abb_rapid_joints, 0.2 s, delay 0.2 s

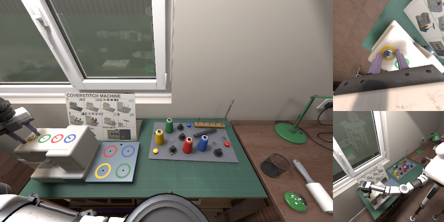R joints -87 99 86 51 86 99 161, 563 586 232, 0 -1 -100, 81 -59 1, 38. Torso joints 621. Base. Head 0 42. Camera 254 0 659, 74 0 -67, 0 -100 0
MoveAbsJ [-87.0,98.6,85.5,50.8,85.5,99.1,161.4], vmax, fine, tool0;
g_MoveTo 37.7;
Set_torso [620.9];
Set_base [0.0,0.0,0.0];
Set_head [0.0,41.9];

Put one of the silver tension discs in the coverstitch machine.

MoveAbsJ [-87.0,100.6,84.6,51.1,84.4,101.1,160.7], vmax, fine, tool0;
g_MoveTo 38.0;
Set_base [-0.2,-0.2,0.0];
